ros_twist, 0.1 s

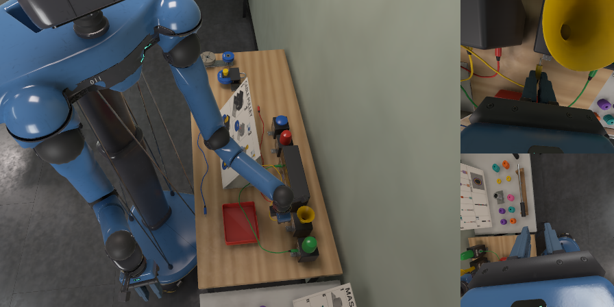R 404 -315 313, 42 -13 -90, -64 -75 -19, 30. L 536 211 82, 6 9 -99, 73 -68 -2, 10. Base. Camera 700 -313 1379, -34 41 -85, 77 63 0

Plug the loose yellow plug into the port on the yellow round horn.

right_twist: {linear: {x: 0.000, y: 0.000, z: 0.000}, angular: {x: 0.00, y: 0.00, z: 0.00}}
right_gripper: {position: 0.030}
left_twist: {linear: {x: 0.032, y: -0.023, z: -0.079}, angular: {x: 0.00, y: -0.02, z: -0.06}}
left_gripper: {position: 0.000}
cmd_vel: {linear: {x: 0.000, y: 0.000}, angular: {z: 0.00}}
